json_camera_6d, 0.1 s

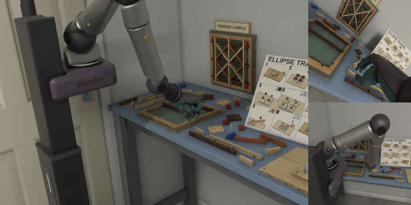R 143 55 1386, 26 85 45, 77 -46 44, 10, tips 15 36 124, 23 60 125, 6 61 124, -10 40 65, -22 39 59. Base. Camera 1508, -8 -93 -35
{"arm": {"position": [0.143, 0.055, 1.386], "rotation": [-0.584, -0.238, 0.776, 0.771, -0.463, 0.437], "gripper": 0.010, "thumb": [0.015, 0.036, 0.124], "index": [0.023, 0.060, 0.125], "middle": [0.006, 0.061, 0.124], "ring": [-0.010, 0.040, 0.065], "little": [-0.022, 0.039, 0.059]}, "base": [0.000, 0.000, 0.000]}

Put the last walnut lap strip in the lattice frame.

{"arm": {"position": [0.173, 0.078, 1.325], "rotation": [-0.587, -0.240, 0.773, 0.761, -0.488, 0.427], "gripper": 0.011, "thumb": [0.015, 0.033, 0.124], "index": [0.024, 0.061, 0.125], "middle": [0.006, 0.060, 0.125], "ring": [-0.010, 0.040, 0.066], "little": [-0.021, 0.039, 0.060]}, "base": [0.000, 0.000, 0.000]}
